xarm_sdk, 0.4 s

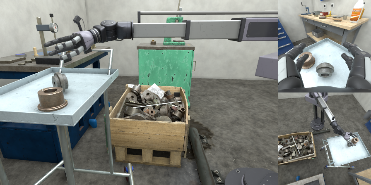R 556 956 777, -8 96 -26, 100 9 0, 100, tips 19 -58 147, 18 58 147, -18 58 147, -18 -58 147. Camera -153 1117 868, 74 -57 -36, -61 -79 -1
arm.set_servo_cartesian([555.6, 956.0, 777.5, 179.9, -75.1, 95.1])
arm.set_gripper_position(674)
arm.move_thumb(18.5, -57.9, 146.8)
arm.move_index(18.4, 58.0, 147.0)
arm.move_middle(-18.4, 57.9, 146.9)
arm.move_ring(-18.4, -57.8, 146.9)

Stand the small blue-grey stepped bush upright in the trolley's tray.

arm.set_servo_cartesian([555.6, 956.0, 731.2, 179.9, -76.1, 95.1])
arm.move_thumb(18.5, -57.9, 147.0)
arm.move_index(18.4, 58.3, 147.0)
arm.move_middle(-18.4, 58.2, 146.9)
arm.move_ring(-18.4, -58.2, 146.8)
